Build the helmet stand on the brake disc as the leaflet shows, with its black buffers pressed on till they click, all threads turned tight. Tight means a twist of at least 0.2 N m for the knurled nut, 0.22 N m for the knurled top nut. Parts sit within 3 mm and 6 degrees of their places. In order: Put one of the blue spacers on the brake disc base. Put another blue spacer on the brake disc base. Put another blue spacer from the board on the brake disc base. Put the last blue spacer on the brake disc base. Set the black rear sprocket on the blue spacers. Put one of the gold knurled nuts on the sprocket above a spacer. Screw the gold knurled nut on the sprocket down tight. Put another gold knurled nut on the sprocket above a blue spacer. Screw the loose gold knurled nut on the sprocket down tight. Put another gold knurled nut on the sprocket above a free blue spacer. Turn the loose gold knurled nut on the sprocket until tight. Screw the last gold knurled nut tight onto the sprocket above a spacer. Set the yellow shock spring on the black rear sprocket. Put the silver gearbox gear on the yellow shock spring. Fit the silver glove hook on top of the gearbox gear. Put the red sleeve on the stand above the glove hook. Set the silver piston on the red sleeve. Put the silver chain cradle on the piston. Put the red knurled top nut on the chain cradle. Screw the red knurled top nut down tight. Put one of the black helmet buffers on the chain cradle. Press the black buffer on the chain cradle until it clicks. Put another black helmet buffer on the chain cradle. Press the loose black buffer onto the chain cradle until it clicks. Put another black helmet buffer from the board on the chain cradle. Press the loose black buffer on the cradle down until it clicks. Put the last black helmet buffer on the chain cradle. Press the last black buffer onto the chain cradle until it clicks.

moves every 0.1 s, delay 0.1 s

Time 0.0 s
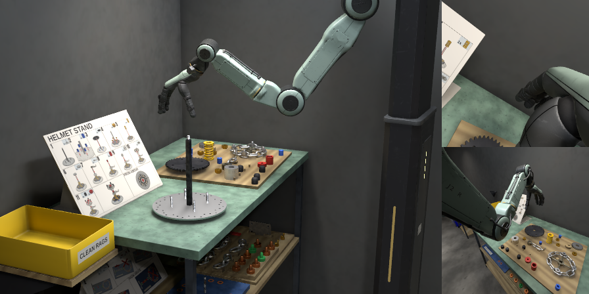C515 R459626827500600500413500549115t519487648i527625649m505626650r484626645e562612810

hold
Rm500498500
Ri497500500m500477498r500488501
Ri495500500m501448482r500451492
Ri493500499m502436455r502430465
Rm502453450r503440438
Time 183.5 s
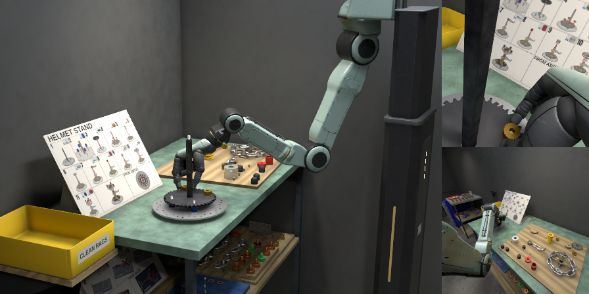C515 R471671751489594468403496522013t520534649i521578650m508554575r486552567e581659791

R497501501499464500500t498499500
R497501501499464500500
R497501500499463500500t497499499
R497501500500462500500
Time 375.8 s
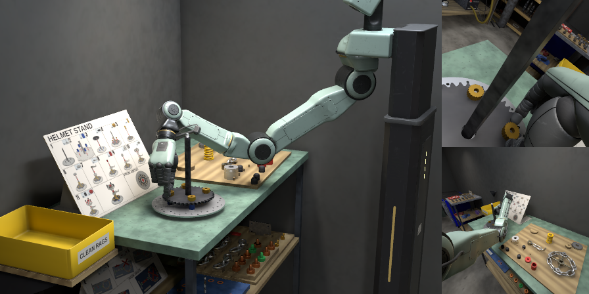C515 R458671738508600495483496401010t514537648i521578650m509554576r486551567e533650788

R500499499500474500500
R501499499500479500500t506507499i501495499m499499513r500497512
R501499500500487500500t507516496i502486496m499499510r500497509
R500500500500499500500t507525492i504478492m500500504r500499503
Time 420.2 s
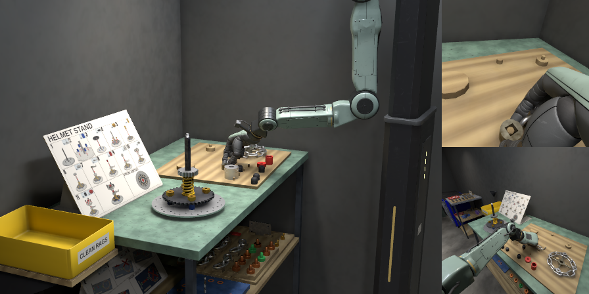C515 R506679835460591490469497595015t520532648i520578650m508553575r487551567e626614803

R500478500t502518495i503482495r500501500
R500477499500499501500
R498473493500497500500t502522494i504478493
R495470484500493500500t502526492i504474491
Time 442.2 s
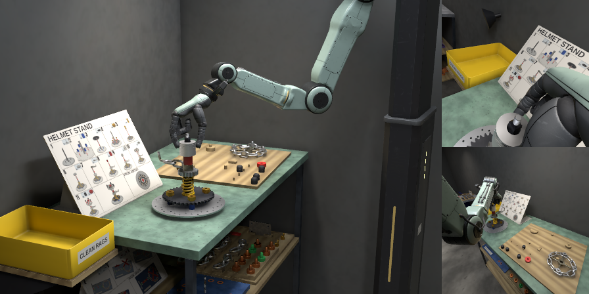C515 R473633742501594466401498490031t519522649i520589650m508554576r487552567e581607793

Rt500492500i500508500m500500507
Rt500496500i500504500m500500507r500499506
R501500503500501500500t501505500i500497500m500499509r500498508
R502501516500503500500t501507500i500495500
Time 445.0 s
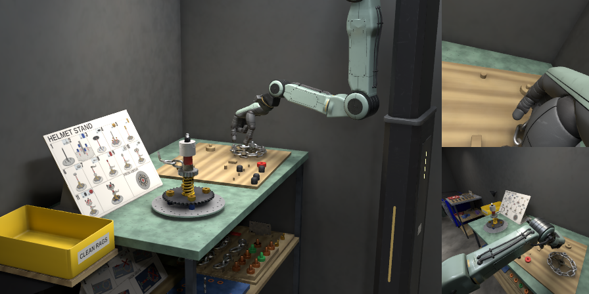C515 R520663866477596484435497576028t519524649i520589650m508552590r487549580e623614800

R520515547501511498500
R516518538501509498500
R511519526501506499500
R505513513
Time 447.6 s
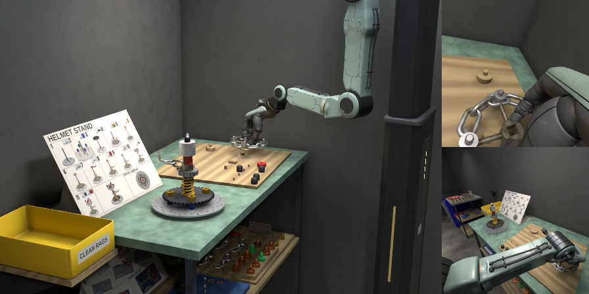C515 R529668885476597490448496585013t519534649i521579650m508552579r487550570e618614803

R488470467
R485473458499501500500
R484475454499502501500t507540483m500501499r500501499
R483476454
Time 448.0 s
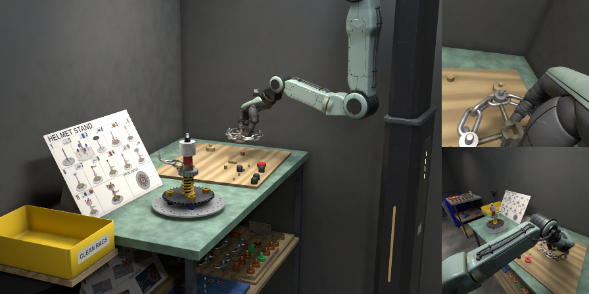C515 R523656870476597490450497587013t519534649i521579650m508553577r487551568e623614800

R483477454499501501500
R483478454499502500500
R483479454
R482478454499501501500
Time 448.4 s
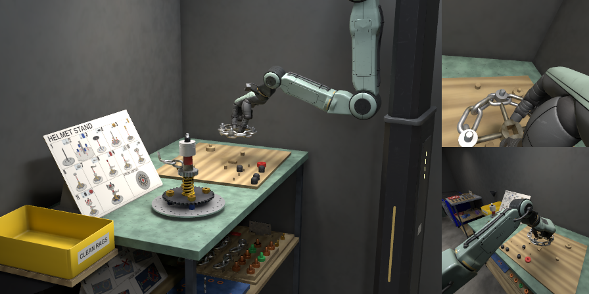C515 R515647850475596490453497588014t520533649i521579650m508554576r487552568e626614800

R483478453
R483478453499501500500
R482478454
R482478454499501500500
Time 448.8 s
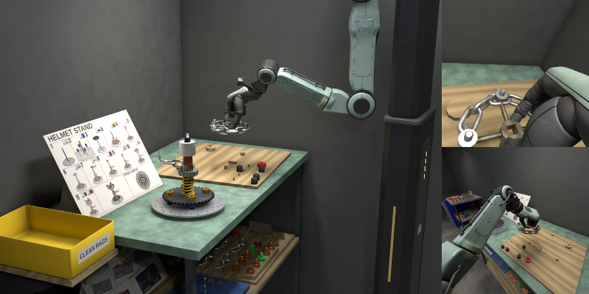C515 R508639829474596491455496589014t521533649i521579650m508554576r487552568e623614804

R482478453
R482479453499501500500
R483479453
R483479453499501500500
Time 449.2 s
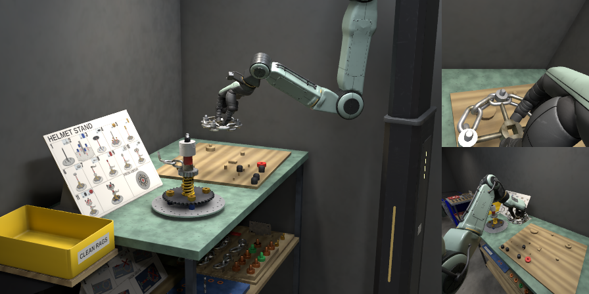C515 R500630809474596491457496590014t521533649i521579650m508554576r487552568e611614803

R482480453
R482480453499501500500
R482481453
R482481452500501500500
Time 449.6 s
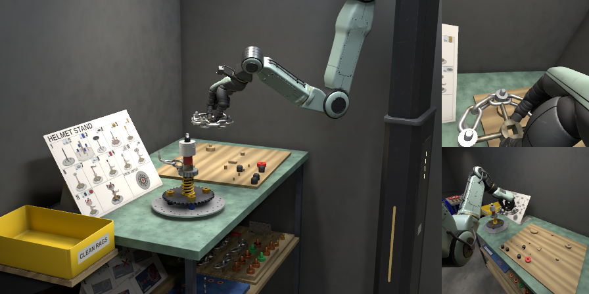C515 R492622788474596491459497591014t521533649i521579650m508554576r487552568e596611796

R483482452500502500500
R483483452499502500500
R483484452499502500500
R482485452500502500500
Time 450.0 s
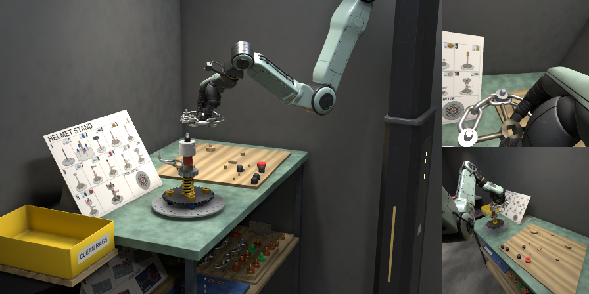C515 R484616767473596493462497592014t521534649i521579650m508554576r487552568e582606784

R483488452500502500500
R483492453500502500500
R487500462500501499500
R491507473500501499500
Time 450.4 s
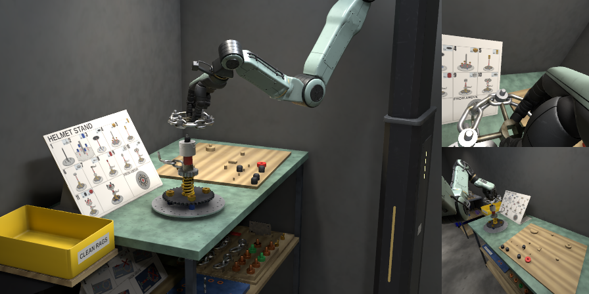C515 R476613746474596495465496594014t521533649i521578650m508554576r487552568e571596770

R496506488
hold
R502497502
hold
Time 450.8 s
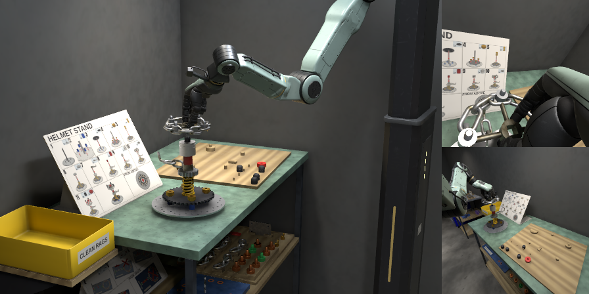C515 R474616741475597495466496594014t521533649i521579650m508554576r487552568e568592766

hold
hold
R499503502500498500500
R499508504500496500500
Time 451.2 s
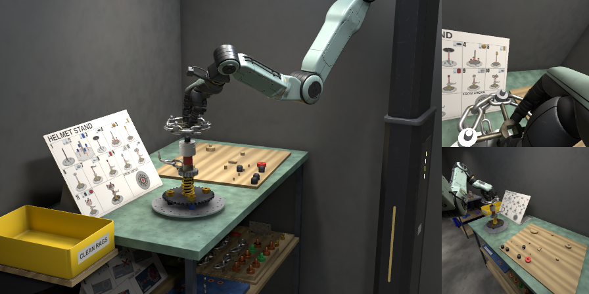C515 R474616740475597495465496594014t521533649i521579650m508554576r487552568e568593766

R500510505500497500500
R500509503500498500500
R500510501
R501511500
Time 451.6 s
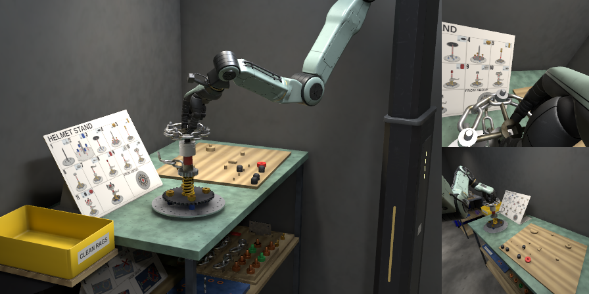C515 R474622742475597494461496592014t521533649i521579650m508554576r487552568e569594768

R501511500
R501511500t503531489i505469488
R501507501t501511497i501489497
Rt500499500i499500500
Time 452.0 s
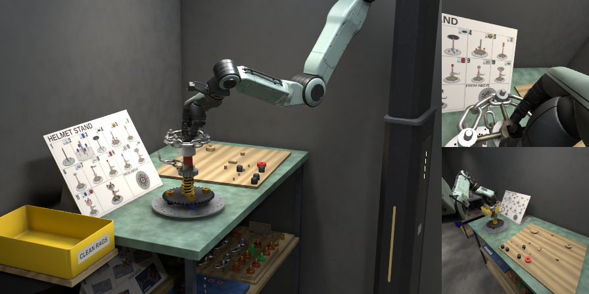C515 R474627742475597494461496592014t521533649i522579651m508554576r487552568e570595769

Ri499501500
hold
Rt500500499i500501500
Rt500499500i500502500
hold
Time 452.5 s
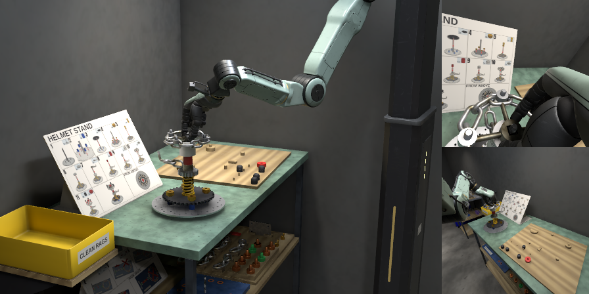C515 R474627742475597494461496592018t521531649i521581651m508554576r487552568e571596769

R500500500t500499500i500501499
Ri500499500m500499502r500499502
Rt499501500m500499507r500498506
Rt499498500i499502500r500497508
Rt499495500i499506499m500500507r500498508
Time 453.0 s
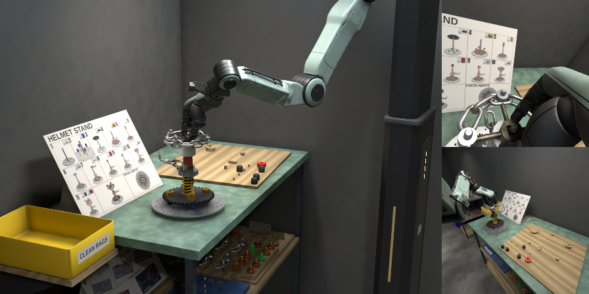C515 R474627742475597494461496592018t520530649i521582651m508552580r487550571e571596769

Rt500494500i499506499m500500506r500499506
Rm500500506
Rt500498500m500500503r500500502
Rm500500502
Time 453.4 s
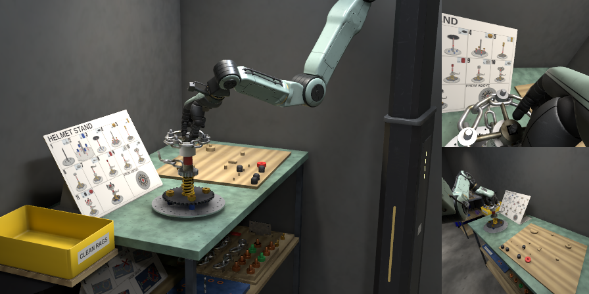C515 R474627742475597494461496592027t520524649i520588650m508552588r487548579e571596769

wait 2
R504486506500497500500
R509474514499494500500
R515477524499490500500
R518485533500486500500
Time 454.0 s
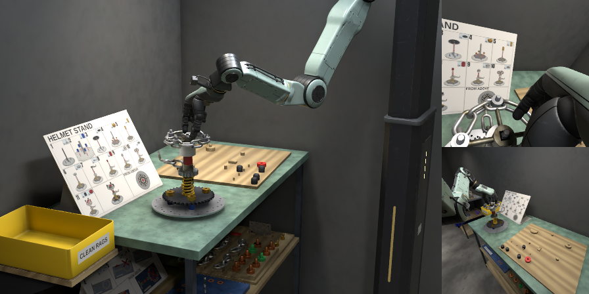C515 R476621744476597492457497590027t520524649i520588650m508552589r487548579e572597771

R520494539500484500500
R522501541499482500500
R524509542499482499500
R524514543500482499500
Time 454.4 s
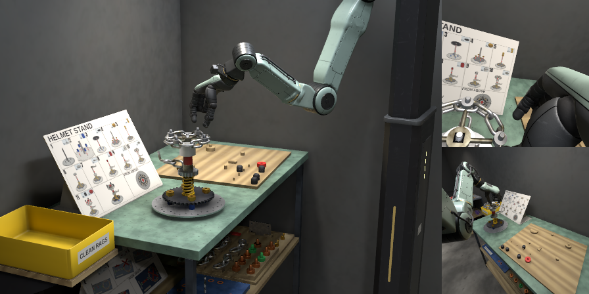C515 R484618760478597485437497577027t520524649i520588650m508552589r487548579e584607785

R524518543500483500500
R525520542500483500500
R525522541500484499500
R524524540500484499500
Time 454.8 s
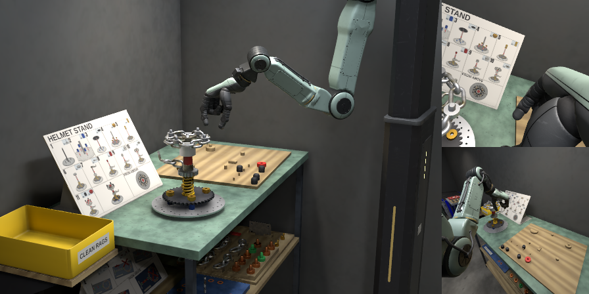C515 R495625778484597480418498557027t520524649i520588650m508552589r487548579e603613800

R523525538501484500500
R523525537501485500500
R523524537501485500500
R522524536502485500500
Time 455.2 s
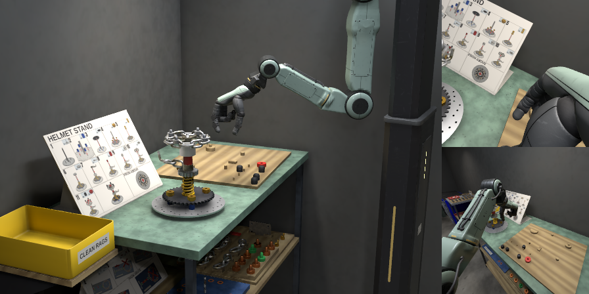C515 R506636795490597477407499536028t520524649i520588650m508552589r487548579e621614804

R521524535502486500500
R522524534502486500500
R523524534502485500500
R523524534503485500500
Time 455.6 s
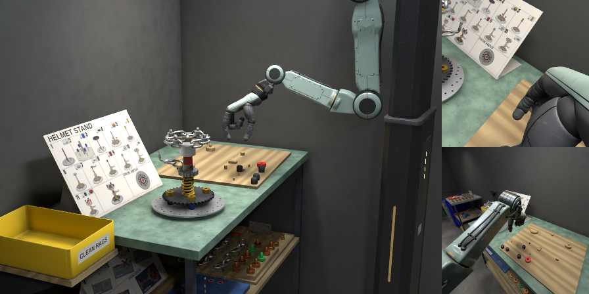C515 R516646811495597477401498514028t520524649i520588650m508552589r487548579e629613801

R524523534503485500500
R525524534502484500500
R527526535502483500500
R527528534503483500500
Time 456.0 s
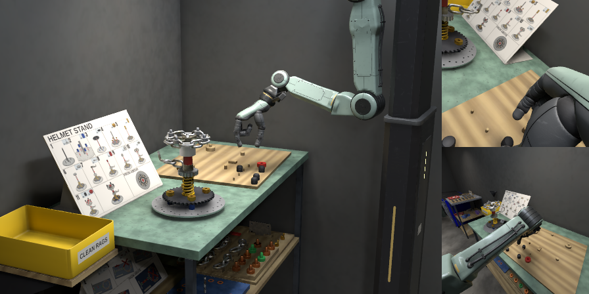C515 R527657826499598479400497491028t520524649i520588650m508552589r487548579e627613797

R526529532503484501500
R520529523502488500500
R512526514501492499500
R505516506501496499500
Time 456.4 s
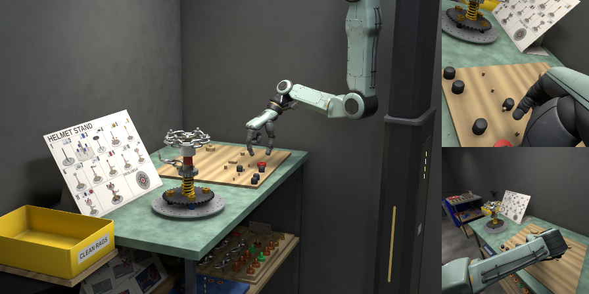C515 R538669839501598481405495469028t520524649i520588650m508552589r487548579e621614800

hold
R500500499
hold
hold
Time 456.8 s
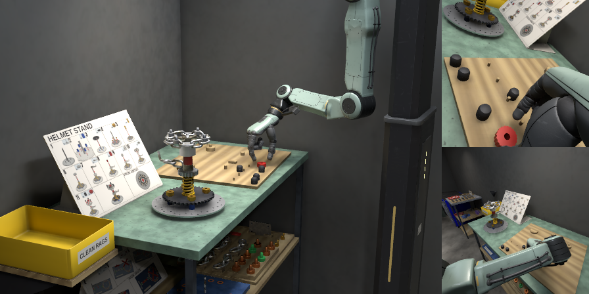C515 R539673841503598482406496465028t520524649i520588650m508552589r487548579e620614801

hold
R500506501
R499513501t500502500
R499514500t500505500i500496500
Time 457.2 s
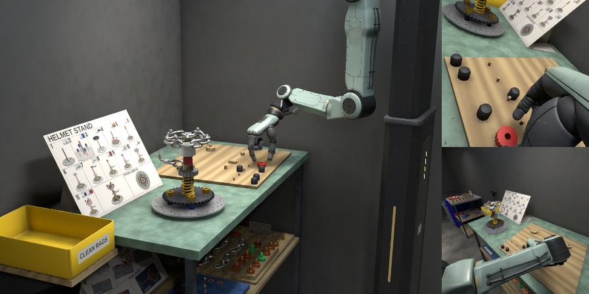C515 R539674841503598482406497465028t520524649i520588650m508552589r487548579e620614801

R500511500i500492500
R500507500t499505500i500491500
R500502500t499504500i500496500
Rt499504500
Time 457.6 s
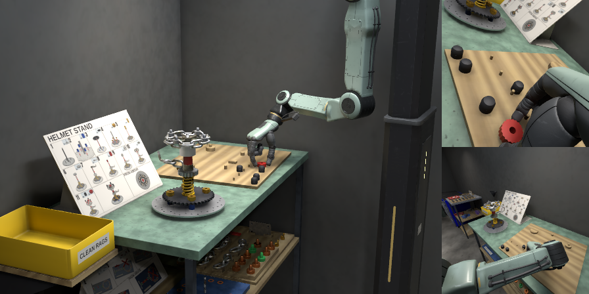C515 R539679841503598482406496465020t520528649i520582650m508552589r487548579e619614802

Rt500503499i500496499
R500498500t502509498i502489498m500500497r500501497
R499486499t502515496i503482495m500500496r500500496
R497473496500498500500t502516496
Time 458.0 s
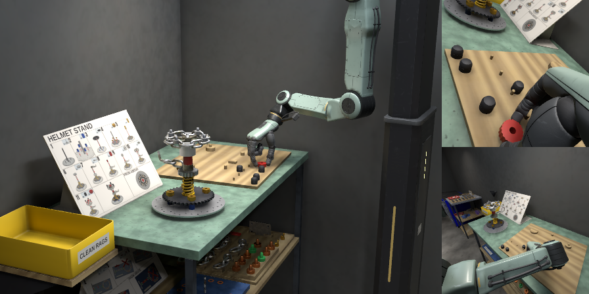C515 R539679841503598482406497465017t519530648i520581650m508552589r487549579e620614802

R490466484500494500500t502518496i502483496m500500496r500500497
R482465472500490500500m500500496r500500497
R478467465500488500500m500500496r500500497
R476470462500487500500m500500496r500501497
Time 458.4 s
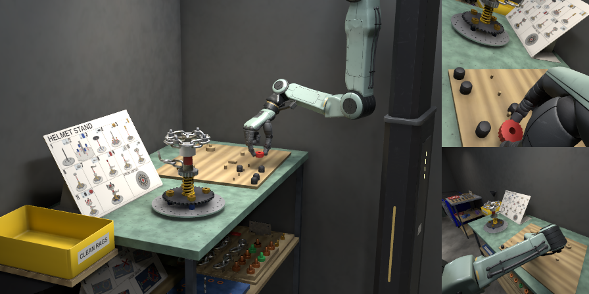C515 R535666834504598483409497458016t520531649i520579650m508552583r487549574e620614802

R475471461499487501500i503483495m500500496r500501497
R475471462499487501500
R475471462499486500500t502516496i502484495m500501497r500501497
R475471462499487500500
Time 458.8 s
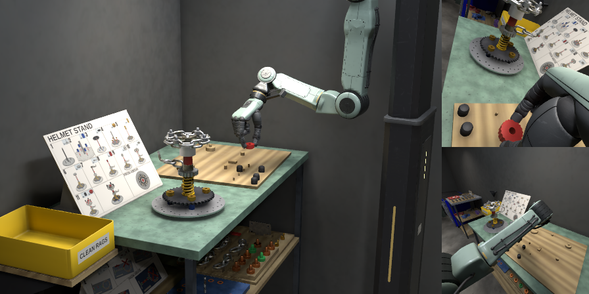C515 R524653817507599485419497441016t520531649i521579650m508552578r487550570e615614806

R475470462498487501500
R475470461498487501500t502517496m500501499r500501499
R475470461499487500500
R474470461499487500500
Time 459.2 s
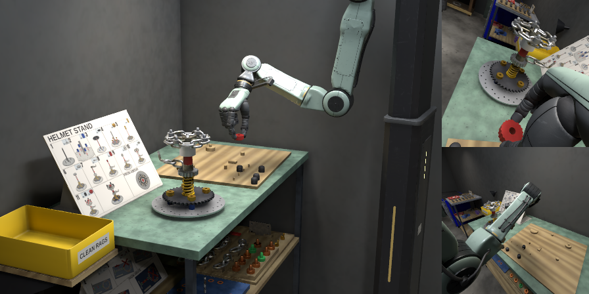C515 R514640801510599486433497426017t520531649i520579650m508554576r487551568e602613809

R474471461499488500500
R474472461499488500500
R474473461499487501500
R474474460499487501500
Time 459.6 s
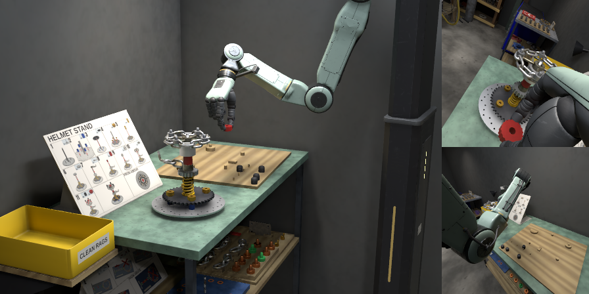C515 R503627784513599489448497414017t520531649i520579650m508554576r487551568e584608809

R473476459499487500500
R472478459499488500500
R471482459499488500500
R470486458499487500500
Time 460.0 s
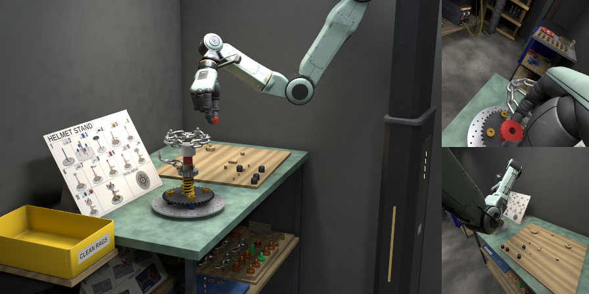C515 R491617766515598491466497406017t520531649i520579650m508554576r487551568e565600803

R470491460500487500500
R471496462500488501500
R475505469500491501500t503517496
R481513477500493500500
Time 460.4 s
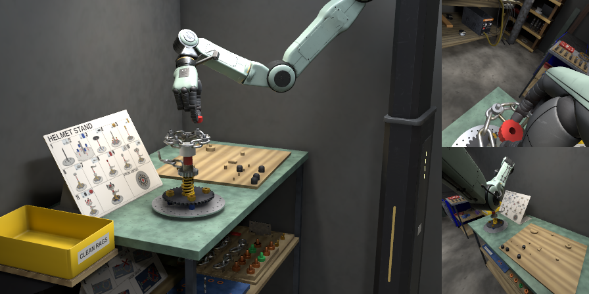C515 R479613748517598494485497401017t520531649i520579650m508554576r487551568e548586794

R489512488
R496505496499499501500
R499501501
hold
